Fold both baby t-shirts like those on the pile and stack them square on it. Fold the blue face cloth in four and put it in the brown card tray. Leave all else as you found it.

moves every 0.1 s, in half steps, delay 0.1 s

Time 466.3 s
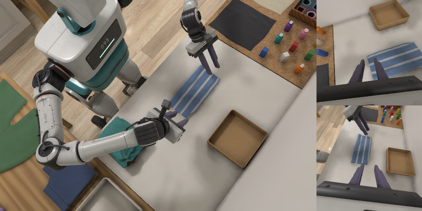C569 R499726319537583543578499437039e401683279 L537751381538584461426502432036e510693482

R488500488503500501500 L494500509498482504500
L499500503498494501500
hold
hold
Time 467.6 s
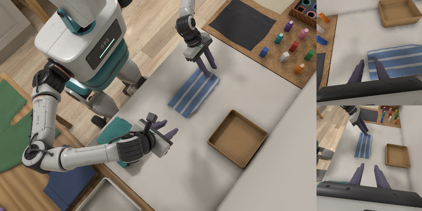C569 R489719308537582544577500437039e392682277 L536758382542584465437500423040e511695480

R488488484 L499514498
R491490489 L499512498
R493494493 L500510500
R497496495
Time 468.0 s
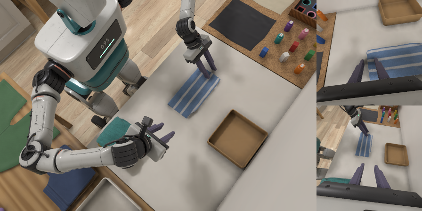C569 R487716305537582544577500437039e390682276 L536761382542584465437500423040e511697480

hold
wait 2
L499502498500500500496
L498502497500500500491
L498502497
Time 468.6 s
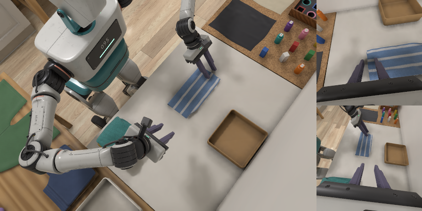C569 R487716304536582544577500437039e390682276 L535761382542584465437500423040e511697480

L497502495501500502487
hold
L498502497502500499496
hold
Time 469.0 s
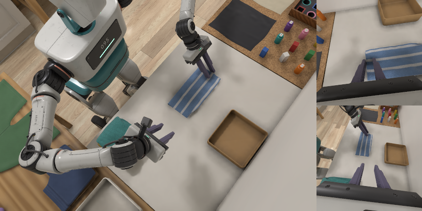C569 R487716304536582544577500437039e390682276 L535761381542584465437499423027e512697479

L498502497500500500495
L496502498
L496502498500500500496
hold
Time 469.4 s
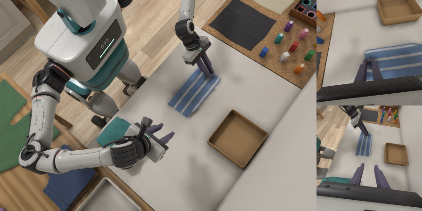C569 R487716304536582544577500437039e390682276 L534761380542584465437500423017e512697478

L499502498500500500496
L498502497
L498502497501500502497
L498502497
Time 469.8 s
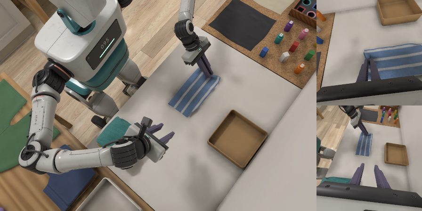C569 R487716304536582544577500437039e390682276 L534761380543584465437500422009e512697478

L498502497
hold
hold
L500502500500500500490
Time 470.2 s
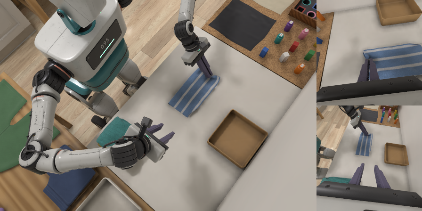C569 R487716304536582544577500437039e390682276 L533761379542584466437500423005e512697477

hold
L499502498
hold
hold
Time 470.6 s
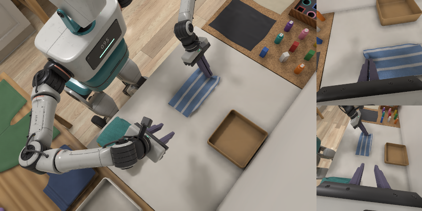C569 R487716304536582544577500437039e390682276 L533761379542584465437500422004e512697477

hold
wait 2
L499490498
L498476497e500484496
L496468493e500476496
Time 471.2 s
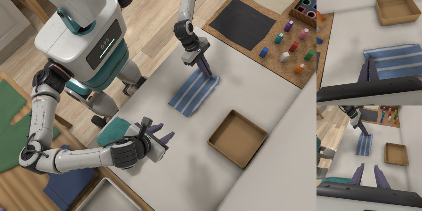C569 R487716304536582544577500437039e390682276 L533760379542584465437500423004e512696477

L493466493e500480493
L489460486
L485456479
L479458473
